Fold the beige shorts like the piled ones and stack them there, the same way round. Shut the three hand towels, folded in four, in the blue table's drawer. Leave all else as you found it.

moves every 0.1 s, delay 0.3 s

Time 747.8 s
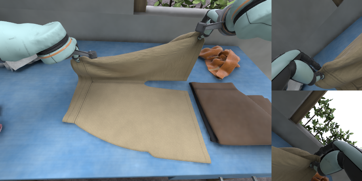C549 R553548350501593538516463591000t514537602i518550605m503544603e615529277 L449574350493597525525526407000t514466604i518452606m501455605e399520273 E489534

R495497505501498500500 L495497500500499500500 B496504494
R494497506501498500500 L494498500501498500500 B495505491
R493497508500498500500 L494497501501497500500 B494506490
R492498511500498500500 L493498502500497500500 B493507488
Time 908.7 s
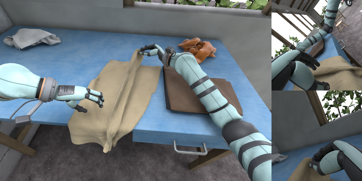C549 R508582378405531511508491599000t517537603i518548606m508547605e581592287 L465587312538592509410539480046t512490605i518431606m503431605e377535259 E491534

L498503523502500492500
L501501511
L502499503501499499500
L501499499
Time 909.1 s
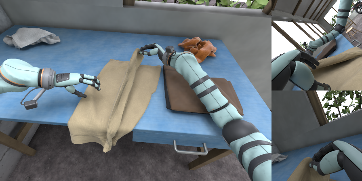C549 R508582378405531511508491599000t517537603i518548606m508547605e581592286 L462589328554583512419555481052t512493605i518428606m503428605e379548263 E491534

hold
hold
hold
hold
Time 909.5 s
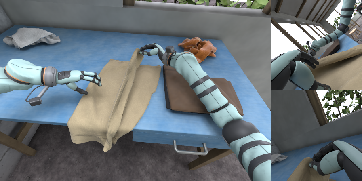C549 R508582378405531511508491599000t517537603i518548606m508547605e581592287 L462589330556582513420557481055t512494605i518427606m503427605e379549263 E491534

L501498499
hold
hold
hold
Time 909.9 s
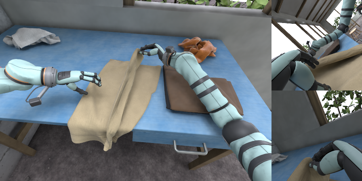C549 R508582378405531511508491599000t517537603i518548606m508547605e581592286 L462589330556582513420557481055t512494605i518427606m503427605e379549263 E491534

hold
hold
hold
hold
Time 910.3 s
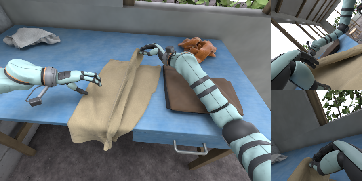C549 R508582378405531511508491599000t517537603i518548606m508547605e581592287 L462589330556582513420557481055t512494605i518427606m503427605e380549263 E491534

hold
hold
hold
hold
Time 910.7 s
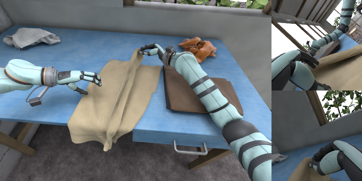C549 R508582378405531511508491599000t517537603i518548606m508547605e581592287 L462589330556582513420557481055t512494605i518427606m503427605e380549263 E491534

hold
hold
hold
hold
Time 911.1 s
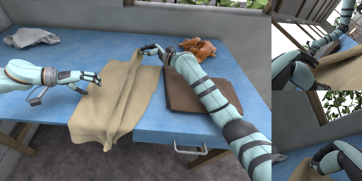C549 R508582378405531511508491599000t517537603i518548606m508547605e581592287 L462589330556582513420557481055t512494605i518427606m503427605e380549263 E491534

hold
hold
hold
L509493500500502501500m500501500
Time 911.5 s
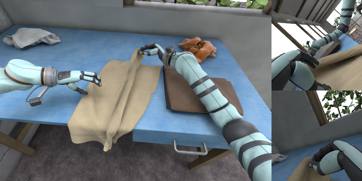C549 R508582378405531511508491599000t517537603i518548606m508547605e581592287 L462589330556582513420557481055t512494605i518427606m503427605e380549263 E491534

L519488501499505503500t501495500i500503500m500502500
L527487502499508505500t500499500i500501500m500501500
L533488503499510506500t501492500i500505500m500503500
L535494501499510508500t500501500i500501500m500501500
L534500499500510510500i500499500
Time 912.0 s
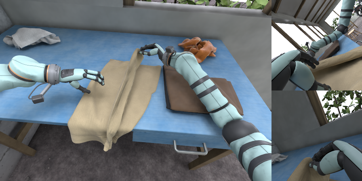C549 R508582378405531511508491599000t517537603i518548606m508547605e581592287 L467587331554584510418555485052t513493605i518428606m503428605e384546269 E491534

L529505499500509510500t500503500i500499500
L523509499500507510500t500501500
L517512498500505508500i500501500
L510514498500502506500m500501500
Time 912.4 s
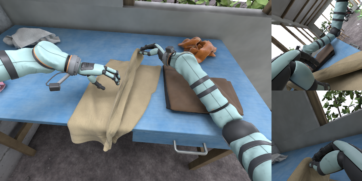C549 R508582378405531511508491599000t517537603i518548606m508547605e581592286 L481586331543590501410543499050t513492605i518429606m503429605e397541279 E491534

L505512498501501505500t500494500i500504500m500503500
L502507499501501503500t500499500i500501500m500501500
L500503499t500492499i500505499m500503499
Lt500502500i500499500m500499500
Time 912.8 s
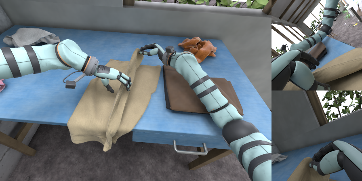C549 R508582378405531511508491599000t517537603i518548606m508547605e581592286 L487592330534594498406534504050t513492605i518429606m503429605e403540283 E491534

hold
hold
Lt500496500i500505500m500505500
Lt500496500i500504500
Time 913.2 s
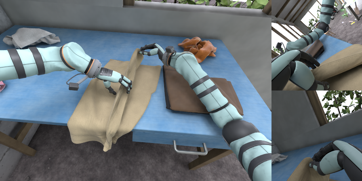C549 R508582378405531511508491599000t517537603i518548606m508547605e581592286 L488594331531595499405531505044t513488605i518432605m503431605e404540284 E491534

Li500505500
Lt500495500i500505500m500505500
Lt500496499i500504499m500502499
Lt501482496i500512498m500506499
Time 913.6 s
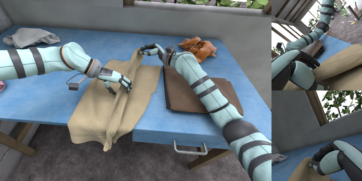C549 R508582378405531511508491599000t517537603i518548606m508547605e581592286 L488594331531595499405531505040t513487605i518434606m503435605e404540284 E491534

Lt500497500i500502500m500501500
Lt501486497i500510498m500506499
Lt499504502i500499501m500501501
Lt499499501i500503501m500504501
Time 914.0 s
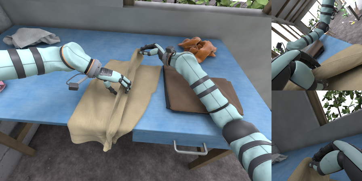C549 R508582378405531511508491599000t517537603i518548606m508547605e581592286 L488594331531595499405531505024t513478603i518443604m503439605e404540284 E491534

Lt499501501m500504500
Lt500499500i500501500m500503500
Lt502482494i499511496m500506497
Lt504470487i499520492m500510496
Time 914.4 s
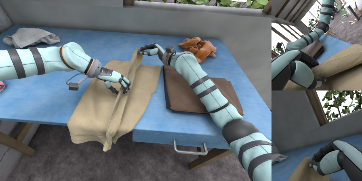C549 R508582378405531511508491599000t517537603i518548606m508547605e581592286 L488594331531595499405531505020t513476605i518445605m503442606e404540284 E491534

Lt505464479i499524488m500513494
Lt504472482i499520490
Lt504471482i499521489m501509497
Lt504471481i499522489
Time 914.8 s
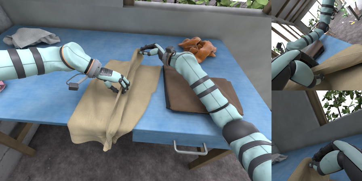C549 R508582378405531511508491599000t517537603i518548606m508547605e581592286 L488594331531595499405531505000t514464601i517453603m503450603e404540284 E491534

Li498523488m501509496
Lt504470480i498524487m500511495
Lt504469479i499525487
hold
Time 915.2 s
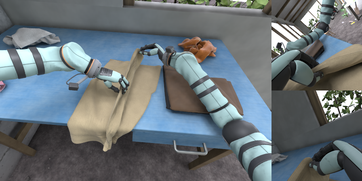C549 R508582378405531511508491599000t517537603i518548606m508547605e581592286 L488594331531595499405531505000t514463602i518452604m504452603e404540284 E491534

Lm501511495
Lt505468479i499525486e501507500
Le499518499
Le497526498
L500499498t505467478i499526485m499511494e498530498
Le500530498
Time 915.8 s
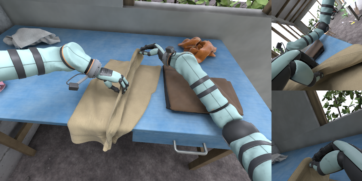C549 R508582378405531511508491599000t517537603i518548606m508547605e580592286 L488595331531595499405531505000t514464602i517453604m505453604e403544283 E491534

R501498499 L501499499500499502500m500512494e503523499
R502500498500500499500 L504499498500499504500e506510502
R504501497500500498500 L507498498500500507500e510497506
R506503497500500498500 L510498498500499510500
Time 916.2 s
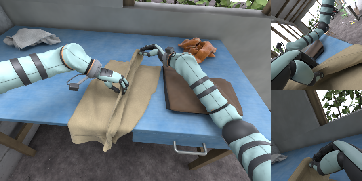C549 R508583378405531511508491599000t517537603i518548606m508547605e581592286 L488595331531595499405531505000t514463602i517452605m502453604e403555282 E491534

R506504498500500498500 L512498498501499511500
R506504498500501497500 L512498497501499512500
R506504497499501497500 L512499497500499512500
R506504497499500497500 L512499497500499512500
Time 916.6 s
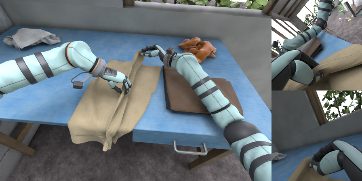C549 R510584377406533511508491599000t517537603i518548606m508547605e582592286 L491595330519598499402519504000t514464602i517452605m505453604e407551285 E491534

R506505498500500497500 L511499498501499512500
R506505498500500497500 L511499498501499512500
R506505497500500497500 L512500497500499512500
R506505497500500497500 L512501497500499512500
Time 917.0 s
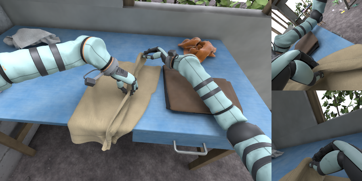C549 R513587377408538511508491599000t517537603i518548606m508547605e584592285 L496595330501600500400501502000t514464602i517452605m505453604e416543289 E491534

R506505498500500497500 L511501497500499512500
R506505498500500497500 L511501497500499512500
R506505498500501497500 L511503497501499512500
R505505498500501497500 L511504497501499512500
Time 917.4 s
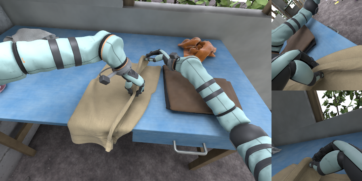C549 R516590376410541511508491599000t517537603i518548606m508547605e586592283 L500596329482598500402482501000t514464602i517452605m505453604e427537291 E491534

R505506497499500498500 L511504497500500512500
R506506497499500498500 L511505497500500512500
R506506498500500497500 L511506497500499512500
R505506498500500497500 L510507497500499512500
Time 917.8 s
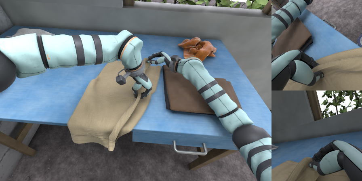C549 R519594376412545512509491599000t517537603i518548606m508547605e588592282 L505598328464593500407464500000t514464602i517453605m505453604e440534292 E491534

R504505498500500497500 L508506497500499511500
R503503498 L506503498501499508500
L503501498501500504500
hold
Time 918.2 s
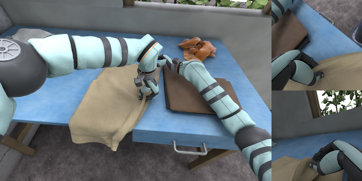C549 R521598375413549511508492599000t517537603i518548606m508547605e589592281 L509602328448585498415448499000t514464602i517453605m505453604e455534290 E491534

R499498499
hold
hold
hold
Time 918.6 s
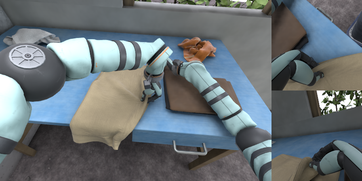C549 R522599375414550511508491599000t517537603i518548606m508547605e589592281 L510603327443582499418443498000t514464602i517453605m505453604e458535290 E491534

hold
R498498499
R497498499
hold
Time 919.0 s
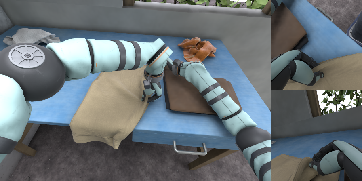C549 R522599375414549511508491599000t517537603i518548606m508547605e589592281 L510603327443582499418443498000t514464602i517453605m505453604e458535290 E491534

hold
hold
hold
hold
